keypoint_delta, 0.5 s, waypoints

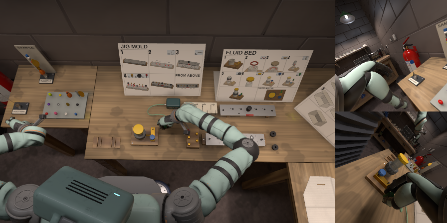R -15 1110 367, -1 100 0, -100 -1 4, 7, tips 13 28 104, 20 45 105, 5 49 105. L -654 1001 355, -26 87 42, 92 35 -15, 72, tips 13 3 105, 19 -82 106, 5 -82 105. Base. Camera 1187, 0 93 38, 100 0 0

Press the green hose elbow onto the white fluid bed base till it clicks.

R440501497489500501502500501t501510497i499495498m500494497 L499501500t500500500i500500500m500500500 B500500500
